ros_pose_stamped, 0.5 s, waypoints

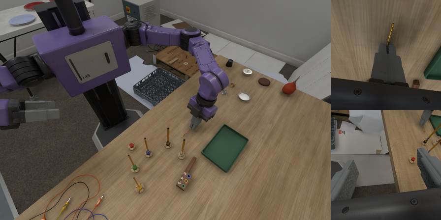R 362 -222 192, 11 88 -47, 90 11 41, 94. L 603 177 26, 3 -25 -97, 100 9 1, 2. Camera 807 -123 572, -49 37 -79, 60 80 0
right_pose: {position: {x: 0.3623, y: -0.2215, z: 0.1924}, orientation: {x: -0.485, y: -0.706, z: -0.456, w: 0.239}}
right_gripper: {position: 0.0940}
left_pose: {position: {x: 0.6030, y: 0.1774, z: 0.0261}, orientation: {x: 0.670, y: 0.732, z: -0.080, w: 0.097}}
left_gripper: {position: 0.0017}

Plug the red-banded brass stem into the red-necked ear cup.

right_pose: {position: {x: 0.3619, y: -0.2220, z: 0.1925}, orientation: {x: -0.485, y: -0.707, z: -0.456, w: 0.239}}
left_pose: {position: {x: 0.5726, y: 0.1040, z: 0.0682}, orientation: {x: 0.806, y: 0.566, z: 0.142, w: 0.098}}
left_gripper: {position: 0.0000}
